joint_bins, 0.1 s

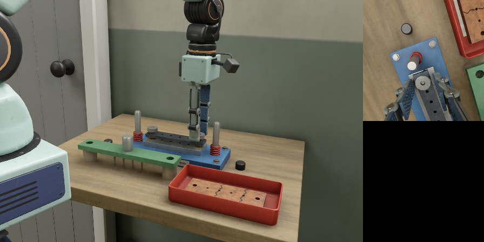R joints 7 28 -1 111 0 40 69, 482 -60 84, 1 0 -100, -97 -24 -1, 39. Torso joints 382. Base. Camera -134 -499 355, 74 59 -31, 63 -77 3

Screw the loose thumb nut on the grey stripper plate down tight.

137 128 138 129 121 127 90 72 128 128 128 128
